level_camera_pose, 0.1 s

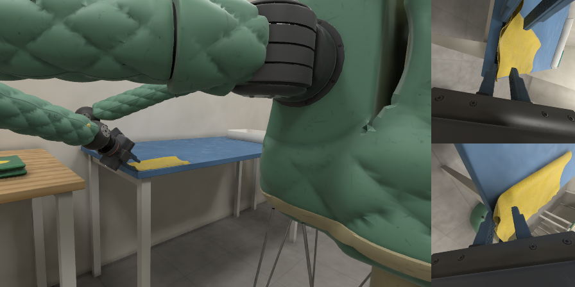R -349 215 944, 62 77 16, 58 -59 56, 31. L -291 214 872, 32 58 74, 44 -79 43, 24. Base. Camera 1040, 1 14 99, 100 -4 0
R413554486562577516558441556031 L427554468532558574544421543024 B500500500

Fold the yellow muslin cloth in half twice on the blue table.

R412554485562577516558441556025 L427554468532558575544421543019
